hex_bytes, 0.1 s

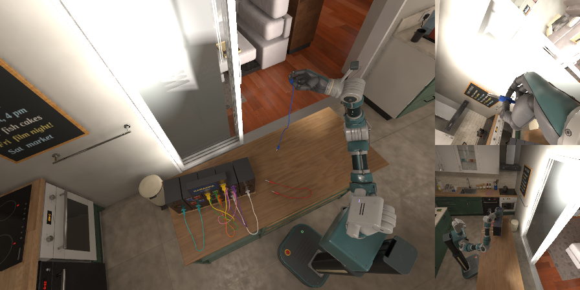R 201 560 605, -97 -2 -24, -24 1 97, 2, tips 19 34 107, 19 57 109, 6 45 63, -10 43 56, -22 42 51. Base. Camera 2213, -12 84 53, 99 14 0

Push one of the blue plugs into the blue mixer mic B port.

800800800800800800FFF800800800800800800800800800800800800800800800800800800
